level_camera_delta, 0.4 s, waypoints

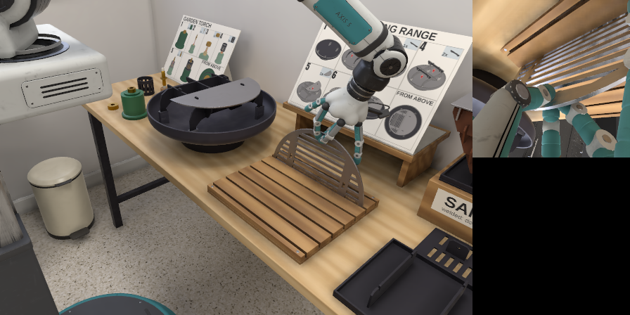R 228 437 810, -34 90 28, -76 -9 -64, 1, tips 0 -7 145, 98 -32 140, 6 7 147, -5 7 147, -93 -30 143. Base. Camera 568, 1 53 85, 100 -1 0

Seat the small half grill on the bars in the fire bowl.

R499467499501499500516t500524482i491503504m485480482r515481483l504502502 B500500500
